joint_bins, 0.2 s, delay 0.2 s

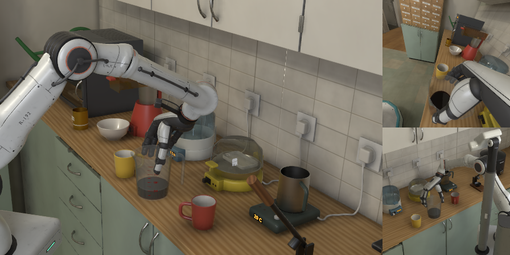R joints -47 38 80 17 88 -109, 333 521 127, -30 -17 -94, -50 87 0, 111, tips 21 0 178, 30 132 178, 5 132 178, -18 127 173, -39 129 154. Torso joints 580. Camera 732 -897 797, -18 92 -36, 98 20 3

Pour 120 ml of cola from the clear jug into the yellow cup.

129 118 144 145 104 146 180 128 128 128 128 128 128 128 128 128 128 128 128 128 128 128 128
